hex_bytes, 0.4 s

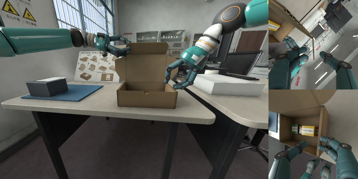R 156 92 360, -47 85 25, 88 47 6, 31, tips 0 -25 145, 12 26 146, -12 20 142. L -32 -62 474, 99 13 8, 5 -74 67, 34, tips 0 26 146, 12 -25 146, -12 -25 147. Base. Head 7 18. Camera 187, 0 31 95, 100 0 0

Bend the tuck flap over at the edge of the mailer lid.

800800800800800800BA180080080080080080080080080086980A6397FF811795B92800800800800800800800800800800800800800800
